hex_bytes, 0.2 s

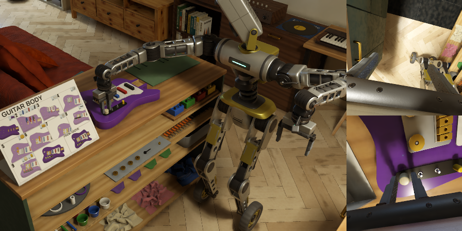R -284 1120 1571, 0 100 0, 65 0 76, 30. L 499 953 1143, 0 100 0, -76 0 65, 110. Base. Camera 1189, 3 59 81, 100 -4 0

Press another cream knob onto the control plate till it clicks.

7FB800801800800800B94800800800800800800000800800800
